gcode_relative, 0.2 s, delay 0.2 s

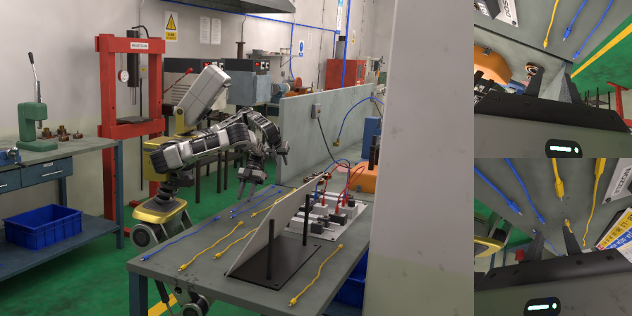R 311 -9 84, -11 -55 -83, 96 -26 4, 38. L 376 376 159, 16 56 -81, -99 12 -12, 38. Base. Camera 840 -1784 672, -30 93 -22, 95 31 4

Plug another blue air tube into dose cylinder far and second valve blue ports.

T1 G91 G1 X-11.0 Y-8.3 Z-7.9 A-3.4 B1.6 C0.9 S37.7
T2 G91 G1 X-0.6 Y2.5 Z-31.3 A3.4 B1.8 C-2.4 S37.7
